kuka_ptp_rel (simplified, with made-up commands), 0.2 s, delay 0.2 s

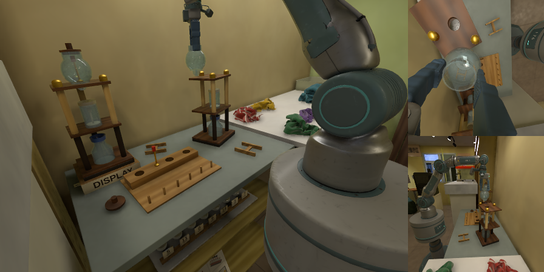R joints -15 30 59 2 94 -68, 609 163 471, -6 2 -100, -99 12 6, 59. Torso joints 197. Base. Camera -227 411 453, 87 -27 -41, -32 -95 -6

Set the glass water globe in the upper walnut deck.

PTP_REL {A1 2.91, A2 2.77, A3 -4.45, A4 0.20, A5 2.17, A6 1.83}
GRIP(47.1)
